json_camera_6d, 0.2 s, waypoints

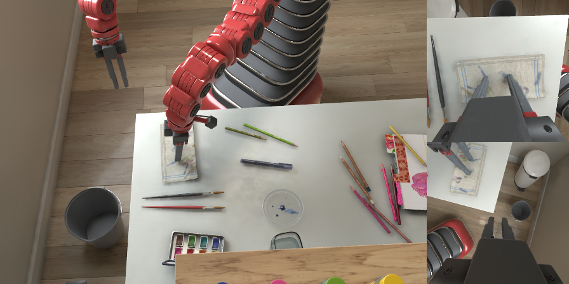R -261 -165 1242, 11 76 64, -98 20 -7, 16. L -103 22 1257, -12 51 85, -11 -86 50, 41. Camera 1110, -5 -50 -86
{"right": {"position": [-0.261, -0.165, 1.242], "rotation": [0.179, 0.620, -0.764, -0.978, 0.200, -0.066], "gripper": 0.016}, "left": {"position": [-0.103, 0.022, 1.257], "rotation": [-0.987, 0.031, -0.159, -0.107, -0.859, 0.500], "gripper": 0.041}}

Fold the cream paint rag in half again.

{"right": {"position": [-0.260, -0.166, 1.242], "rotation": [0.179, 0.620, -0.764, -0.977, 0.201, -0.066], "gripper": 0.016}, "left": {"position": [-0.101, 0.024, 1.262], "rotation": [-0.987, 0.031, -0.160, -0.108, -0.859, 0.501], "gripper": 0.041}}
